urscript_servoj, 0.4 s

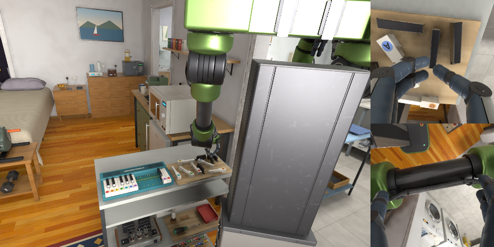R joints -5 77 129 -3 115 2, 274 -200 1612, 0 0 -100, 100 0 0, 126, tips 0 -75 146, 12 74 147, -12 74 147. L joints -1 22 61 36 -63 113, 630 152 918, 0 0 -100, 55 -83 0, 5, tips 0 10 142, 12 -12 144, -12 -12 144. Torso joints 815. Base. Camera -619 191 1641, 92 12 -38, 15 -99 6
servoj([-0.0793, 1.3454, 2.2429, -0.0567, 1.9992, 0.0369]) # right
rq_move(0) # right
set_thumb([0.000, -0.075, 0.146]) # right
set_index([0.012, 0.074, 0.147]) # right
set_middle([-0.012, 0.074, 0.147]) # right
servoj([-0.0209, 0.3760, 1.0710, 0.6352, -1.0915, 1.9777]) # left
rq_move(246) # left
set_thumb([0.000, 0.010, 0.142]) # left
set_index([0.012, -0.012, 0.144]) # left
set_middle([-0.012, -0.012, 0.144]) # left
set_torso([0.815])
set_base([0.000, 0.000, 0.0000])

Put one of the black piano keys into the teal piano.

servoj([-0.0211, 0.3848, 1.0307, 0.6453, -1.0661, 1.9567]) # left
rq_move(214) # left
set_thumb([0.000, 0.019, 0.145]) # left
set_index([0.012, -0.018, 0.146]) # left
set_middle([-0.012, -0.018, 0.146]) # left
